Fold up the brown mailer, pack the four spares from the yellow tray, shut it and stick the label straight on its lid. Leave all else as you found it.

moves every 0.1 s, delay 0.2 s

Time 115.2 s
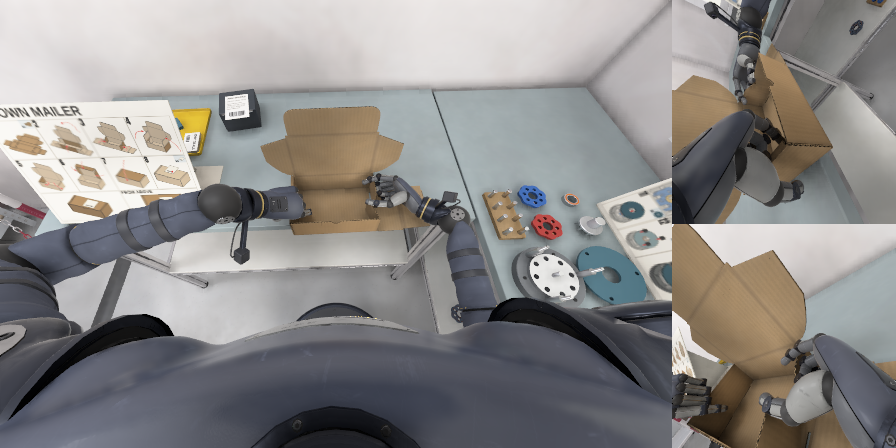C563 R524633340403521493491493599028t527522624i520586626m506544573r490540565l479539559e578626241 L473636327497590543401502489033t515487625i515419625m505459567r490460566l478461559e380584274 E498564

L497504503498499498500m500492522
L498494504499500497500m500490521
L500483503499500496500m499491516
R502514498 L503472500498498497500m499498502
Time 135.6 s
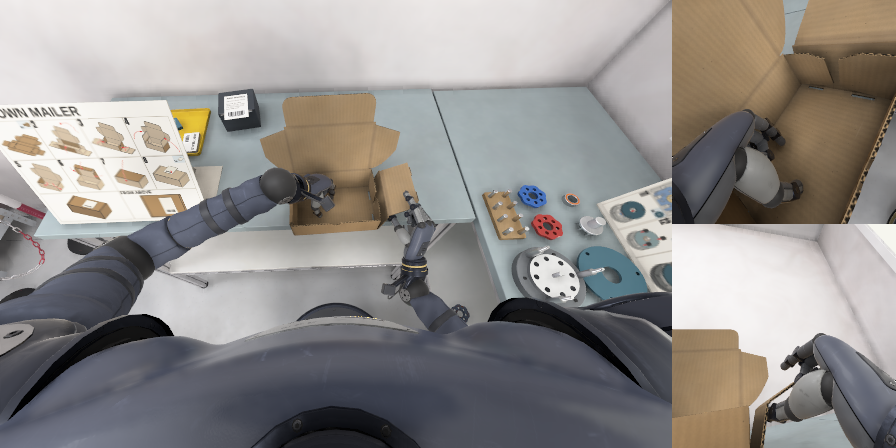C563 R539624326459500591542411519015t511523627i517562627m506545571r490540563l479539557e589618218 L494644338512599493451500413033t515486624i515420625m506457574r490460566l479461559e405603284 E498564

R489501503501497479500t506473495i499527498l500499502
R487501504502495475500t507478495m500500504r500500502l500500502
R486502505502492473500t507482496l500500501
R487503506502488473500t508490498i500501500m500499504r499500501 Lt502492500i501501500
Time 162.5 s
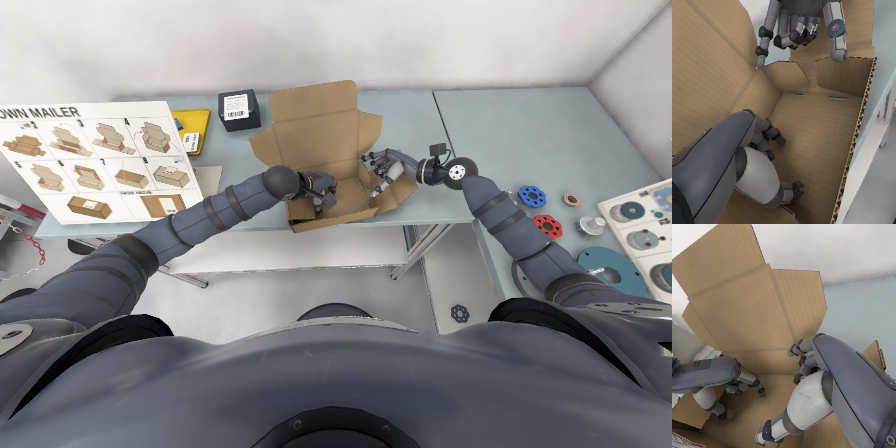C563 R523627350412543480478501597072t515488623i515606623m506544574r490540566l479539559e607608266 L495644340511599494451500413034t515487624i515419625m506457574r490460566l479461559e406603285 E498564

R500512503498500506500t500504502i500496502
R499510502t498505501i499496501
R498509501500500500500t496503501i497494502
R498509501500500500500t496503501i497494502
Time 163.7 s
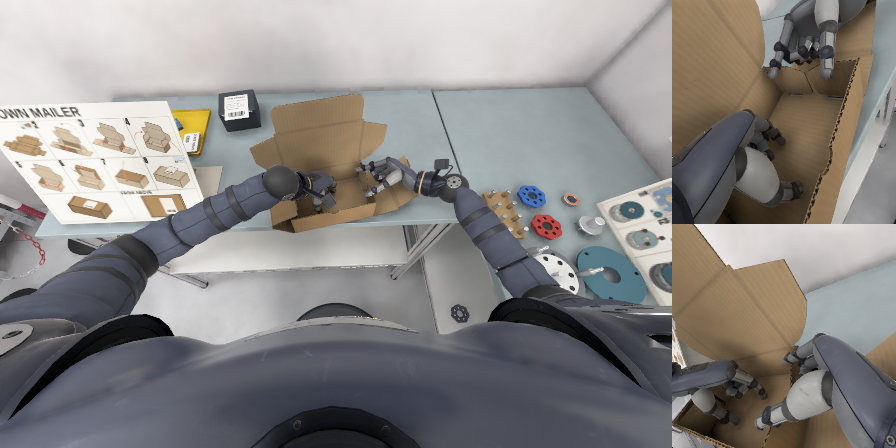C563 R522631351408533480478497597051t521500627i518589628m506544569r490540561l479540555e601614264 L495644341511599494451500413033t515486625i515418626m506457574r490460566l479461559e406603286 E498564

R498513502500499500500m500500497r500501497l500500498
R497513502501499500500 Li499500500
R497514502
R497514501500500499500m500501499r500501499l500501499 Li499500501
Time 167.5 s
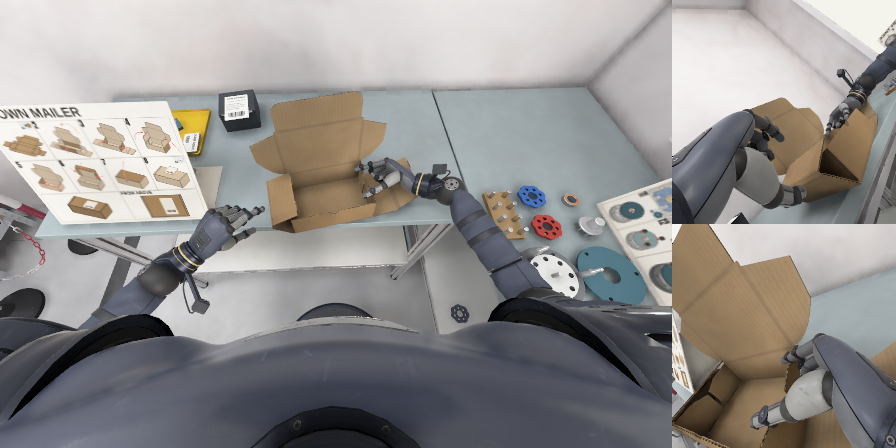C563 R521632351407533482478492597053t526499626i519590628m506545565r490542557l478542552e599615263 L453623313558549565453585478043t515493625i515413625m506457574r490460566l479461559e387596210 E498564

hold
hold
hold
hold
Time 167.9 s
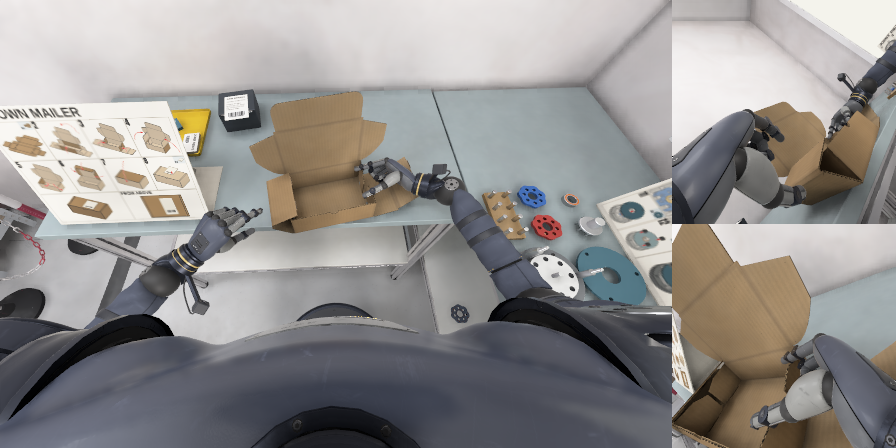C563 R521632351407533482478492597053t526499626i519589628m506545565r490542557l478542552e599615263 L453623314559547566454586479043t515493625i515413625m506457574r490460566l479461559e387597210 E498564

L500501504
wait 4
R498514499498500499500
R498515498497500499500
R499515497496500499500
R499515497496499498500
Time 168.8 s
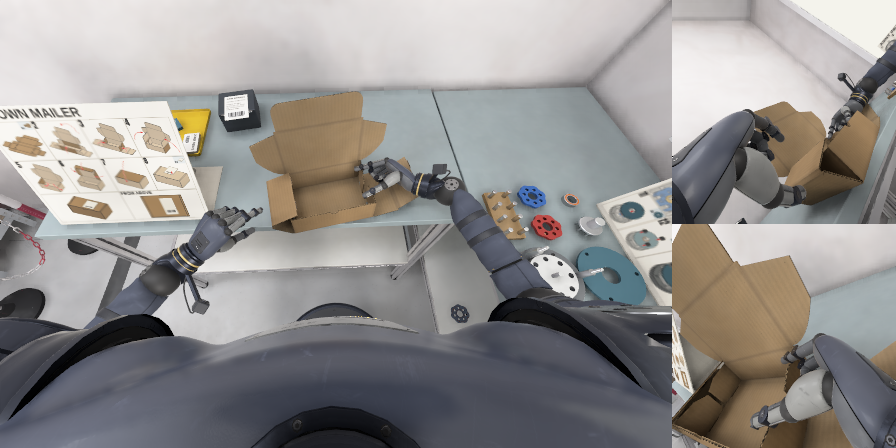C563 R521632350407533481478493597053t526499626i520589628m506545565r490542557l478542552e599615262 L452623314559547566454586479043t515493625i515413625m506457574r490460566l479461559e387597210 E498564

R498515498496499498500
hold
hold
hold
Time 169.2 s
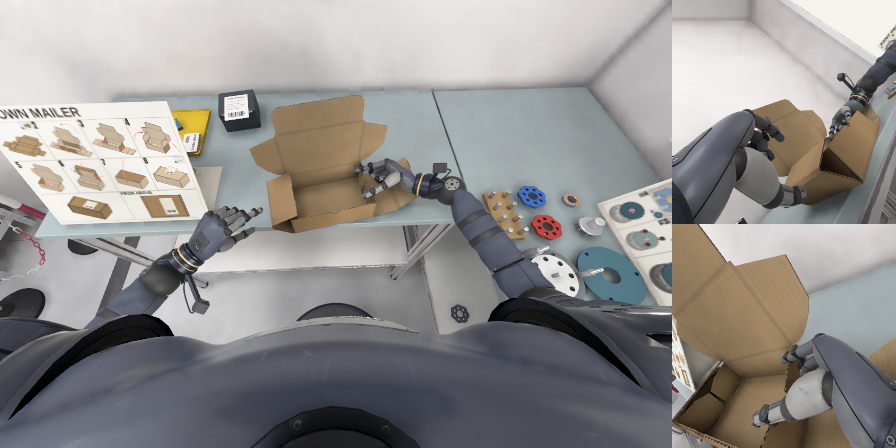C563 R521632350408533480477495597051t525501627i520589628m506545565r490542557l478542552e600615263 L453623314559547566454586479043t515493625i515413625m506457574r490460566l479461559e387597210 E498564

hold
L504503507498500503500t500496500i500505500
L509505511497500506500
L515508516497500510500t500496500
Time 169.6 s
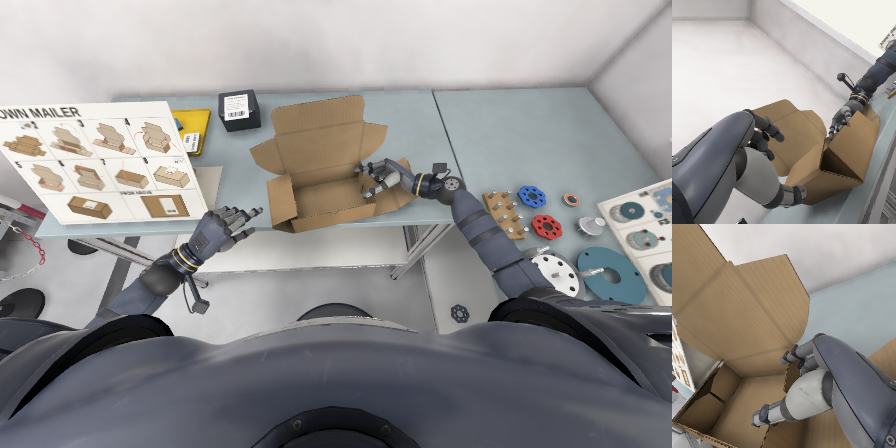C563 R521632350408533480477495597051t525501627i520589628m506545565r490542557l478542552e600615263 L454624315557550565451585478040t515491625i515415625m506457574r490460566l479461559e386596211 E498564

L520511520496499513500t500491500i501510500m500500499r500500499
L519512521496499511500t500499500i500501500m500499500r500499500
L515512518497500507500t500493499i501509499m500500499r500500499l500500499
L510511514498500505500t500501500i500498500m500500501r500500501l500500501
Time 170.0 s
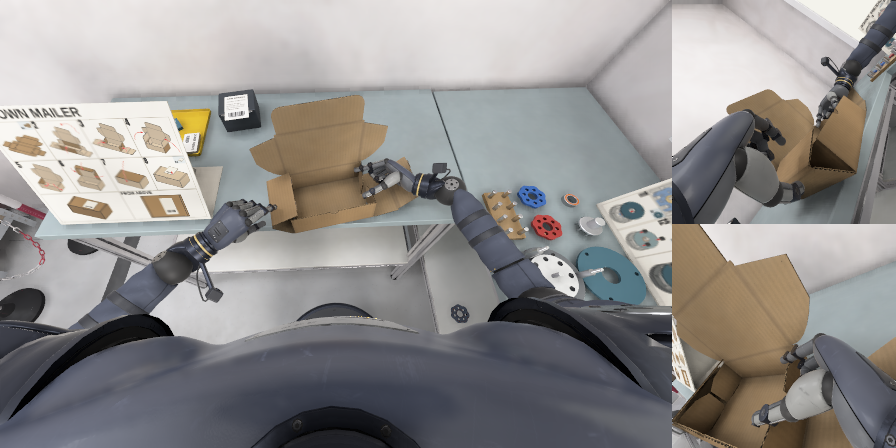C563 R521632350408533480477495597051t525501627i520589628m506545565r490542557l478542552e600615263 L461628322548561563439575474032t515486625i515422625m506456574r490460566l479461559e382597222 E498564

L507508510499499504500t500501500i500499500
L508504507498499506500t500502500l500500501
L510501505497499510500t500499500
L512500505498498514500t500499500
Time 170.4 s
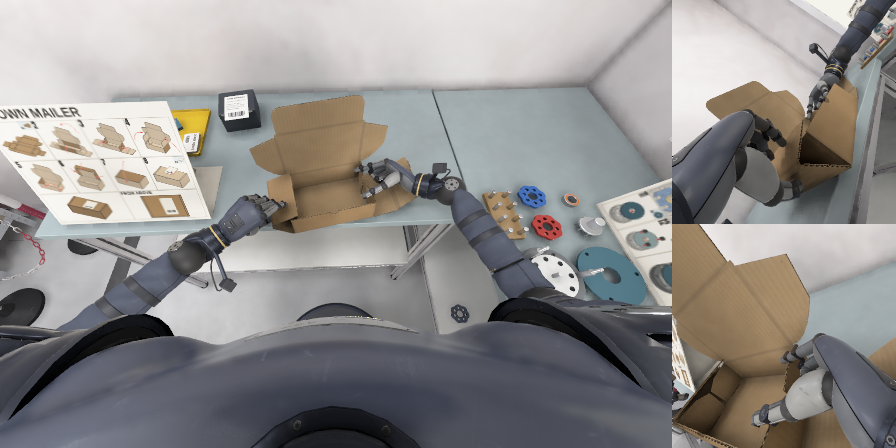C563 R521632350408533480477495597051t525501627i520589628m506545565r490542557l478542552e600615263 L465631325542567561433568471032t515486624i515421625m506457575r490460566l478461560e381597230 E498564

L513500505498498516500
L513500506498498517500t500499500e487476548
L513502507498499518500e496484545
L515505506497500518500t500498500
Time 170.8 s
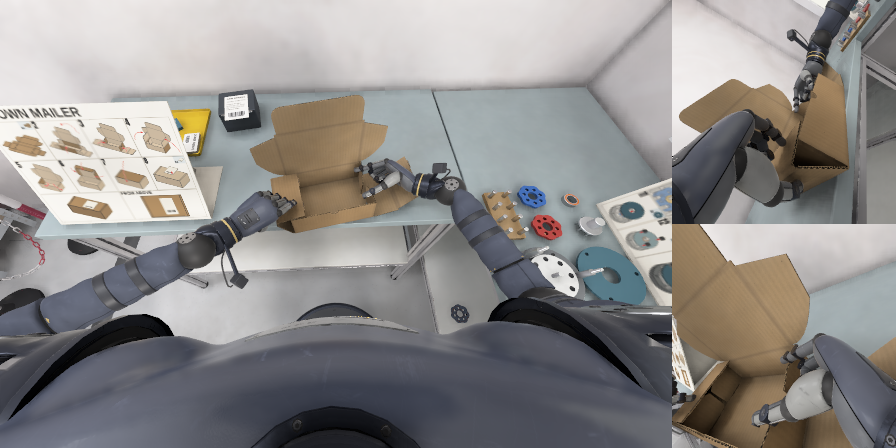C563 R521632350408533480477495597051t525501627i520589628m506545565r490542557l478542552e600615263 L469631327525575561421552468032t515486624i515421625m506457575r490460566l478461560e374587248 E498564

L514506507495502515500
L512507507493504512500t501495500i501503501
R500515499 L508508506493504507500t502482498i503515499m500500498r500500498l501500498
L505507505495502502500t503467494i505529495m500500497r500500497
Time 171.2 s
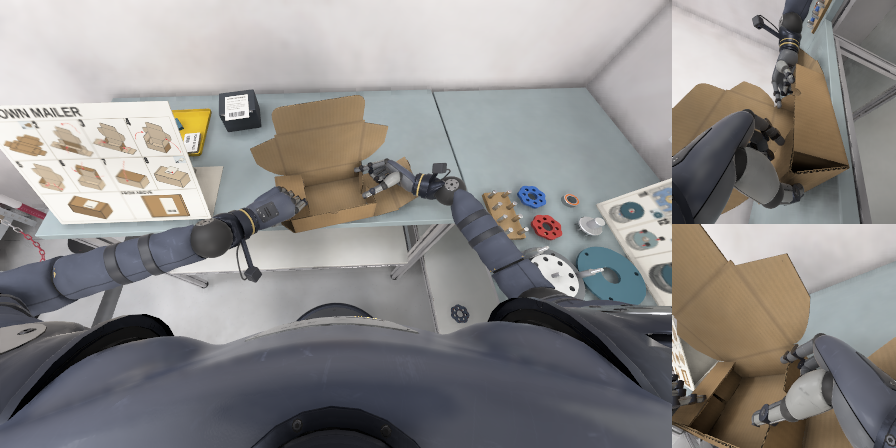C563 R521632350408533480478495597051t525501627i520590628m506545565r490542557l478542552e600615263 L474632329508582557411531468038t514491625i513418625m506457575r490460566l478461560e376583265 E498564

L503503504497501500500t504460488i505537488m500500497l501500497
L502503504t503468492i503527493m500500497r500500497
Lt502478496i502514497m500500497r500500497l501499497
Lt501486498i500507499m500500497r500500497
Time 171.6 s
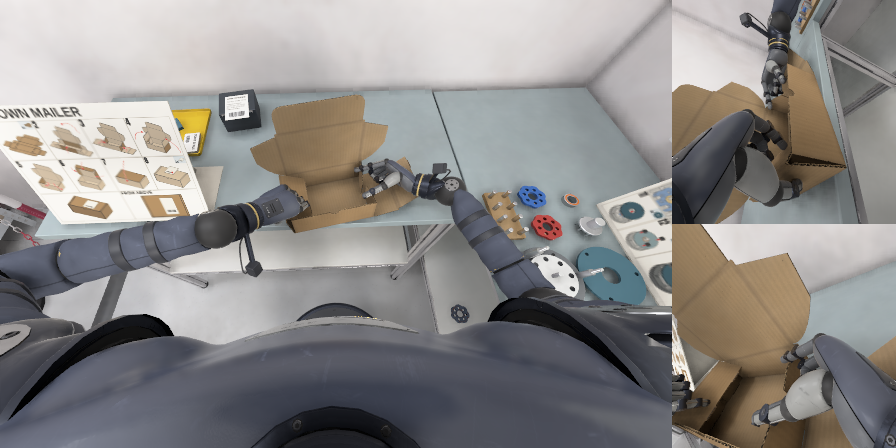C563 R521632350408533480478495597051t526502627i520591628m506545565r490542557l478542552e600615263 L475633329507585553409528468025t515483624i516429625m506457571r490460563l479461557e377582268 E498564

L503503504499500501500t501492499i501504500
L503504505497500506500t500497500i500501500m500500501r500500501l500501501
L504506506494501511500t500499500i500501500m500500502
L503508506492501514500
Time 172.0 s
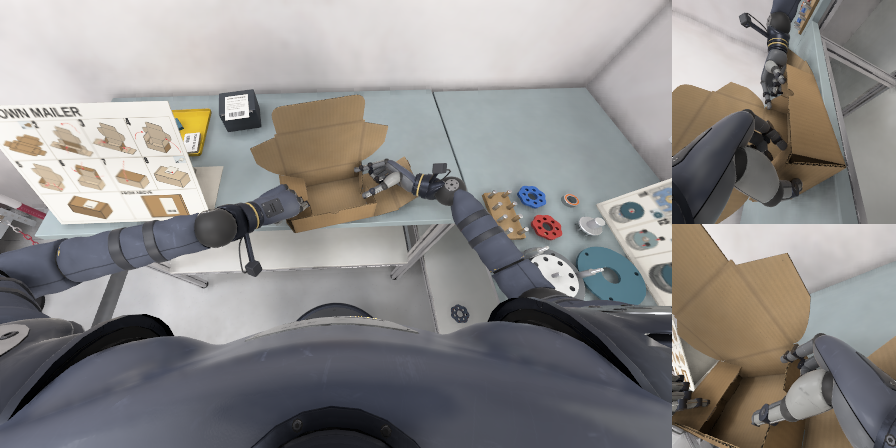C563 R521632350408533480478495597051t526502627i520591628m506545565r490542557l478542552e600615263 L475633329505585552408524468027t515484624i515428625m506457569r490460561l479460555e377581270 E498564

R500515500 L500509506492500515500t500490499i501506500m500500504r500500504l500500503
L499511505492501517500t500488499i502509500m500500502r500499502
L498513505491502519500l500499501
L497514506490502520500i502510499m500500499r500499499
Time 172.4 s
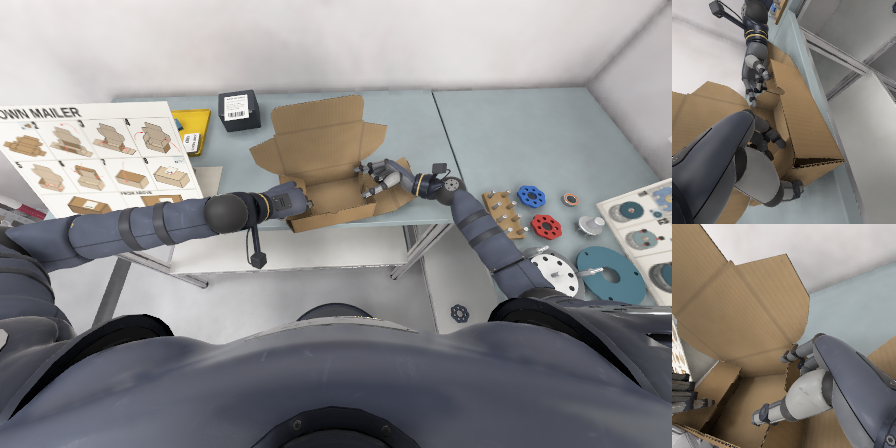C563 R521632350408533480478495597051t526502627i520591628m506545565r490542557l478542552e600615263 L475634329485589543405498470028t516483625i513423625m506457572r490460565l479461559e381579281 E498564

L496515506490502520500
L493518505490500520500e523495529
L489521504491499520500t498489498i502513499m500500499r500500499l500500499e523497525
R498515501 L487523502492498519500t498487498i503514499r500500498e520503518
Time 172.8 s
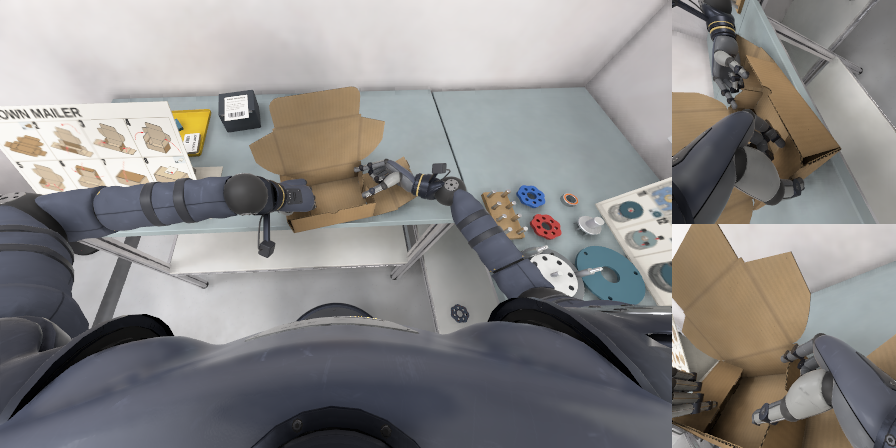C563 R521632350408533480478495597050t526503627i520592628m506545565r490542557l478542552e599615264 L474633330466587537407474475030t518484625i513421624m506457571r490459564l479460558e389576294 E498564

L484525502493497517500t498486498i503516499m500500498l500500498
L483526502493496513500t498484498i503518499
hold
Lt498482496i504521498r500500499
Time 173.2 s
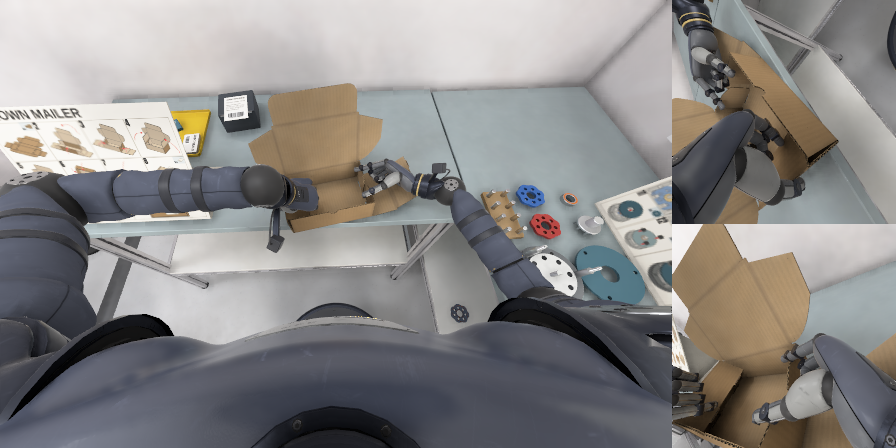C563 R520632351408533480478495597050t526503627i520592628m506545565r490542557l478542552e598615264 L474632330458584535410465476031t518484625i513420624m506457570r490459562l478460556e393575299 E498564

Lt498481496i504523498m500499499
hold
Lt498480496i504525497l501499499
Lt498479496i504526497m500500499r500499499
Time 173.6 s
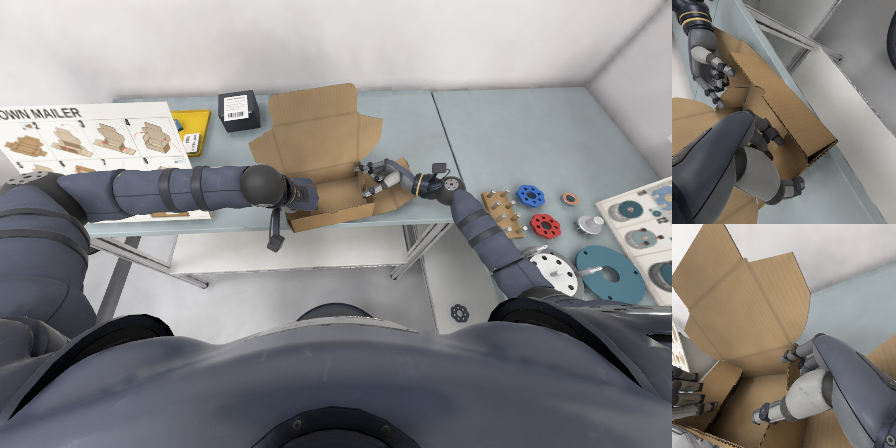C563 R521632351408533480478495597050t526503627i520592628m506545565r490542557l478542552e599615264 L474632330459584535409466476030t518483625i513419624m506456568r490459561l479459555e393575299 E498564

Lt499477495i505527496
Lt499476495i505528496l500500499
Lt499475494i505530495m500500499
hold
Lt499473493i505532494r499500499
hold
L483526502494497508500t500471492i506534493m500500499l500500499
L483525502495497505500
L483524502496496500500t500470491i506536492m500500499r500499499
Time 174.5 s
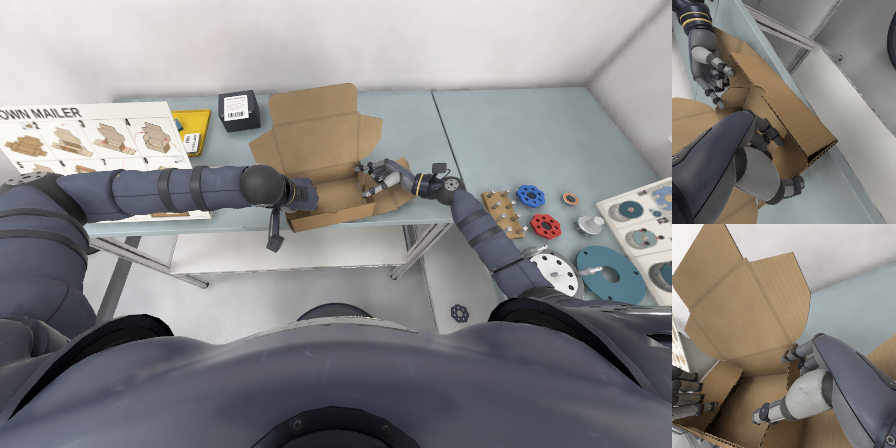C563 R521632351408533480478495597050t526503627i520592628m506545565r490542557l478542552e599615264 L474632330459584535409466476030t518482625i513419624m506456567r490459560l478460554e392575298 E498564

L483523502497496495500t500470491i506538491m500500499
L483521502498497493500
L485519502499498492500t502471491i507541490r500500499l500499499
L487517503500498490500i507543489m500500499
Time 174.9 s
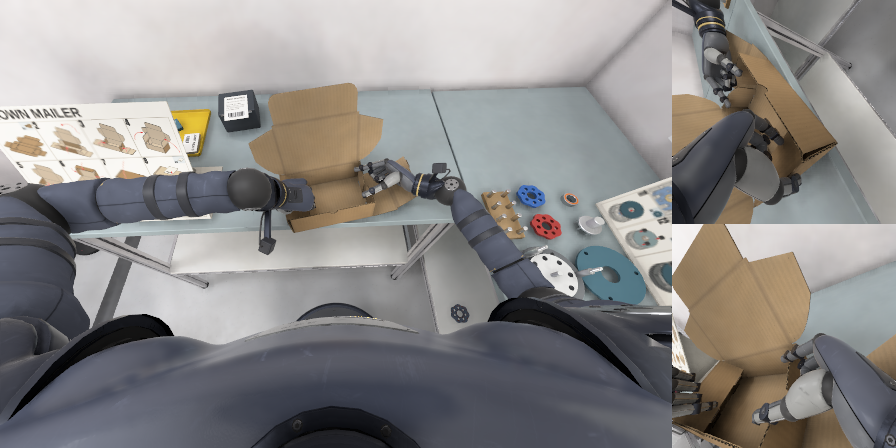C563 R521632350408533480478495597050t526503627i520591628m506545565r490542557l478542552e599615263 L473633330471588537405480475025t515476623i513417625m506456566r490458559l478460553e385575290 E498564

L488514503500498489500t503474491i507545488r500500499
L489512503501498488500t503479493i506541490
L491511504501498488500
L492511504501498487500
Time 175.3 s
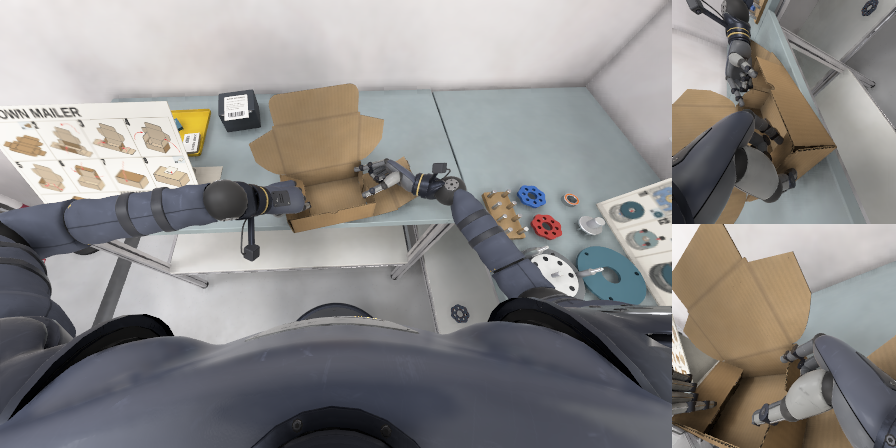C563 R521632350408533480478495597051t526502627i520591628m506545565r490542557l478542552e599615263 L471634329491591540403501475017t514469622i513418625m506456565r490458558l478459552e377575278 E498564

R499515500 L493510504502498487500
L493510503502499487500
L494509503501499488500
L495509504500499492500
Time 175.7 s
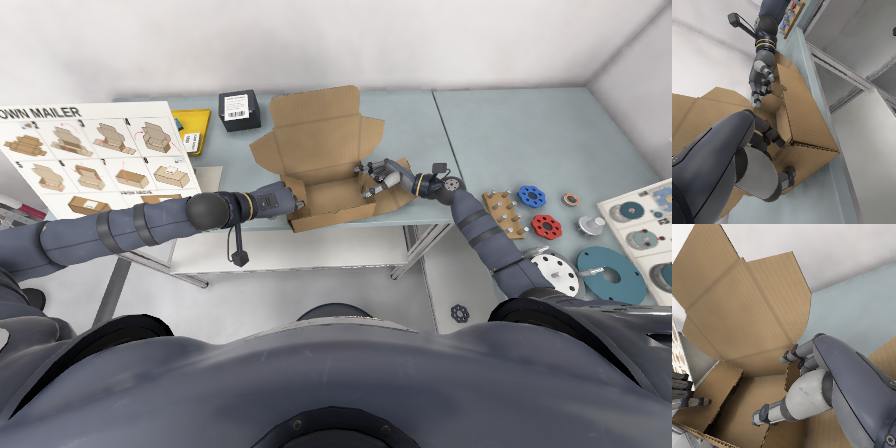C563 R521632350408533480478495597051t526502627i520591628m506545565r490542557l478542552e600615263 L471634329513588545407526475011t514467621i514425625m506456565r490458558l478459552e373575269 E498564

L496509504500499496500
hold
hold
hold
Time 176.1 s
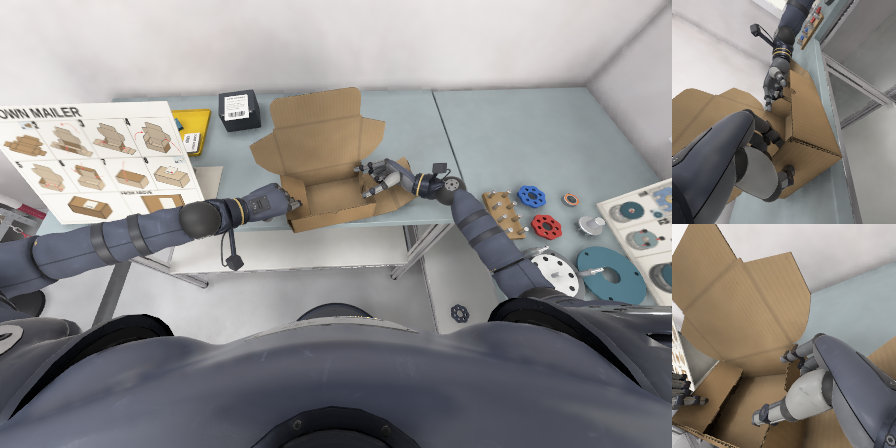C563 R521632350408533480478495597051t526502627i520591628m506545565r490542557l478542552e600615263 L470634329520586547410535475010t514466621i514426625m506456565r490458558l478459552e372576265 E498564

hold
hold
R499515499
L497509504
R499515499
hold
hold
hold
hold
R499515499 Lt504486496i505530491l501500500
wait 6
L499508504500499500500t502493498i502516497
L501507503501497500500t500500499i500501500
L504505503502496500500t500501500i500498500
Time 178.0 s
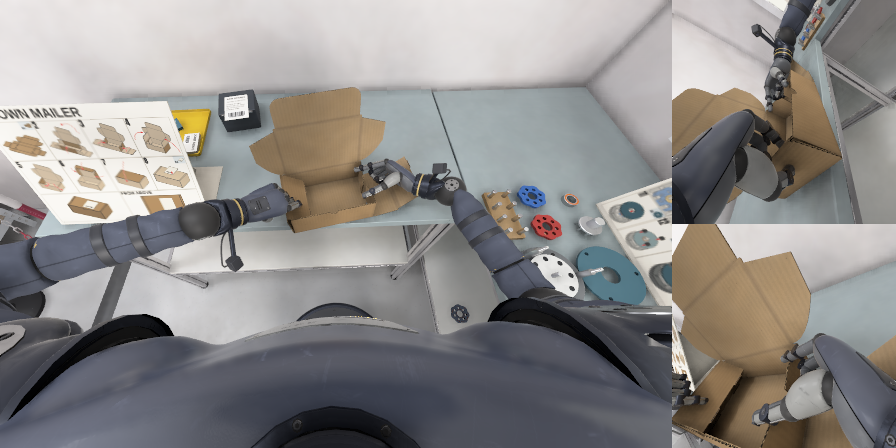C563 R521632350408533480478495597051t526502627i520591628m506545565r490542557l478542552e600615263 L470634329520586547410535475010t514466621i514426625m506456565r490458558l478459552e372577265 E498564

Rt490497499i496500499r500501500 L507502503504495499500t500502500i500498500
R500515499t490495499i496503499m500499502r500500501l501499501 L510500502505495498500t501502500i500497500
Rt490491498i496509498m500499506r500499502l501499504 L511497502505495498500t502510501i500493500m500500502r500500502l500500502
Rt489488497i495513496m500498508r500500505l501498506 L510496502504496498500t504512502i501494500m500501506l500500503
